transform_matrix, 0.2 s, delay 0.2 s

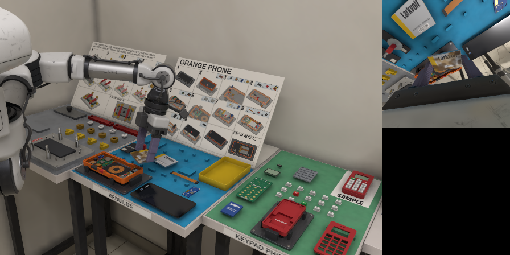R 659 8 79, -24 10 -96, -42 -91 1, 71. Base. Camera -25 -634 550, 75 53 -39, 59 -81 3
matrix: 0.874 -0.420 -0.245 0.659 -0.408 -0.907 0.101 0.008 -0.265 0.012 -0.964 0.079; gripper: 0.071
base: 0.000 0.000 0.000

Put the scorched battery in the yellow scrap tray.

matrix: 0.708 -0.679 -0.196 0.695 -0.657 -0.734 0.170 -0.037 -0.259 0.008 -0.966 0.079; gripper: 0.060
